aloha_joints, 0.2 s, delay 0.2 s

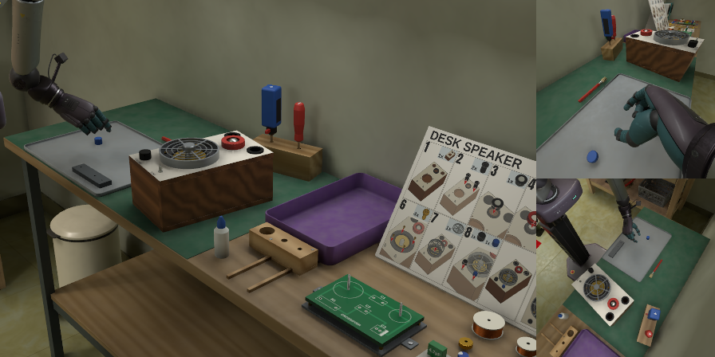R joints -27 68 18 103 79 -65 35, 506 184 92, 59 13 -80, 23 -97 1, 25, tips 15 19 124, 15 75 125, 7 44 74, -10 40 66, -22 39 60. Torso joints 887. Base. Camera -424 -1495 821, 62 66 -43, 73 -68 1
[-0.467, 1.195, 0.316, 1.793, 1.380, -1.130, 0.615, 0.26, 0.015, 0.019, 0.124, 0.015, 0.075, 0.125, 0.007, 0.044, 0.074, -0.010, 0.040, 0.066, -0.022, 0.039, 0.060, 0.887, 0.000, 0.000, 0.000]

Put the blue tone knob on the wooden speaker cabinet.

[-0.547, 1.283, 0.320, 1.637, 1.304, -1.097, 0.515, 0.26, 0.015, 0.019, 0.124, 0.015, 0.075, 0.125, 0.007, 0.044, 0.074, -0.010, 0.040, 0.066, -0.021, 0.039, 0.060, 0.887, 0.000, 0.000, 0.000]
